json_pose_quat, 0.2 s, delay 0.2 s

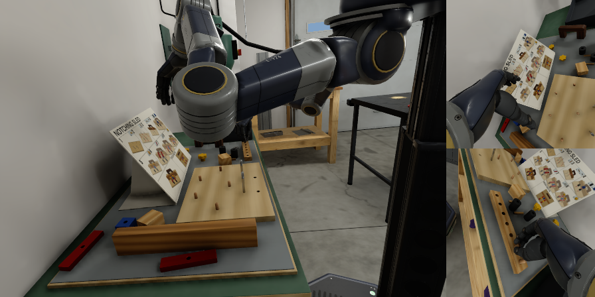R 524 -356 52, 2 6 -100, 39 92 6, 3, tips 15 37 125, 24 56 126, 7 55 126, -10 40 66, -21 39 60. L 522 148 336, 0 0 -100, -94 34 0, 96, tips 15 12 123, 21 -106 124, 4 -106 125, -13 -107 122, -28 -104 102. Base. Camera 131 722 417, 41 -85 -33, -91 -40 -11
{"right": {"position": [0.524, -0.356, 0.052], "rotation": [0.005, 0.198, 0.980, 0.030], "gripper": 0.003, "thumb": [0.015, 0.037, 0.125], "index": [0.024, 0.056, 0.126], "middle": [0.007, 0.055, 0.126], "ring": [-0.010, 0.040, 0.066], "little": [-0.021, 0.039, 0.060]}, "left": {"position": [0.522, 0.148, 0.336], "rotation": [0.000, -0.574, 0.819, 0.000], "gripper": 0.096, "thumb": [0.015, 0.012, 0.123], "index": [0.021, -0.106, 0.124], "middle": [0.004, -0.106, 0.125], "ring": [-0.013, -0.107, 0.122], "little": [-0.028, -0.104, 0.102]}, "base": [0.000, 0.000, 0.000]}

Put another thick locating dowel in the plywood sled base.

{"right": {"position": [0.524, -0.356, 0.056], "gripper": 0.000, "thumb": [0.015, 0.043, 0.123], "index": [0.023, 0.053, 0.125], "middle": [0.007, 0.053, 0.124], "ring": [-0.010, 0.040, 0.063], "little": [-0.021, 0.039, 0.057]}}
